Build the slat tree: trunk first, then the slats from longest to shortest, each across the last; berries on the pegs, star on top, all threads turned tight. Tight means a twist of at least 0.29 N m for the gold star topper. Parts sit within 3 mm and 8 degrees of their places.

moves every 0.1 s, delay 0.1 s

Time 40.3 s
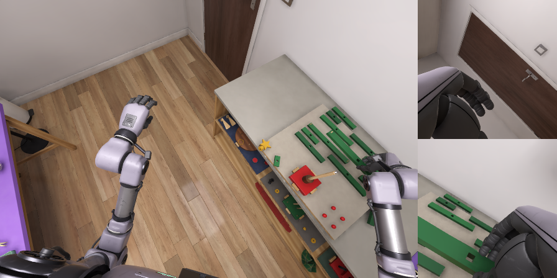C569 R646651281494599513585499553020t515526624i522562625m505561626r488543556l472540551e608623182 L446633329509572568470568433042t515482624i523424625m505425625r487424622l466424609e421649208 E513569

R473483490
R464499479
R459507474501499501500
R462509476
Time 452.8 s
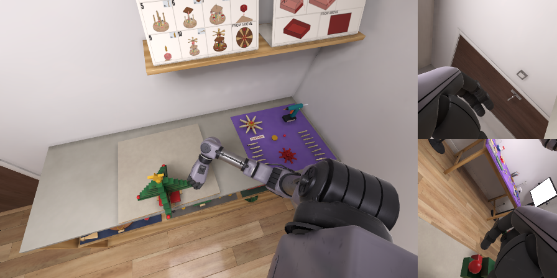C558 R482705318453588495493491401026t515518624i523574625m505544574r489540566l473537559e565649298 L393638209437572527557567453042t515482624i523424625m505425625r487424622l466424609e502654152 E440558

R522466531
R523468535
R523468537
R521470536
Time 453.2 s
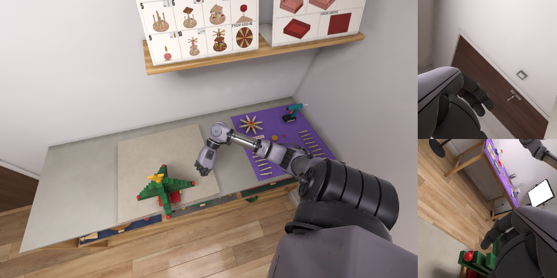C558 R491691331453588495493491401026t515518624i523574625m505544574r489540566l473537559e577638313 L393638209437572527557568453042t515482624i523424625m505425625r487424622l466424609e502654152 E440558

R517476528
R511484519
R505493509
hold
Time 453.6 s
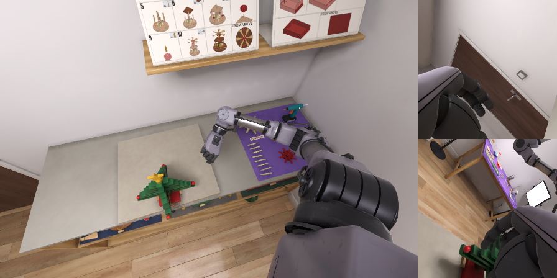C558 R498682342453588495493491401026t515518624i523574625m505544574r489540566l473537559e584624326 L393638209437572527557568453042t515482624i523424625m505425625r487424622l466424609e502654152 E440558

hold
R500500499
hold
hold
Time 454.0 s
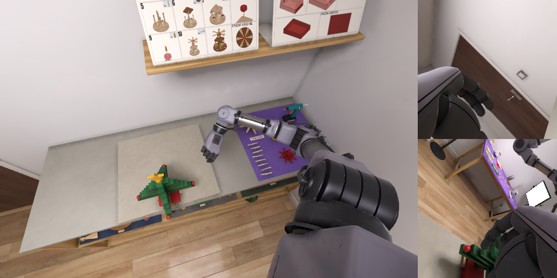C558 R498682342453588495493491401026t515518624i523574625m505544574r489540566l473537559e584624326 L393638209437572527557568453042t515482624i523424625m505425625r487424622l466424609e503654152 E440558

hold
hold
hold
hold
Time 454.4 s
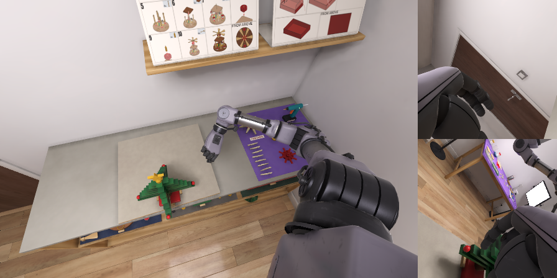C558 R498682342453588495493491401026t515518624i523574625m505544574r489540566l473537559e584624326 L393638209437572527557568453042t515482624i523424625m505425625r487424622l466424609e503654152 E440558

done
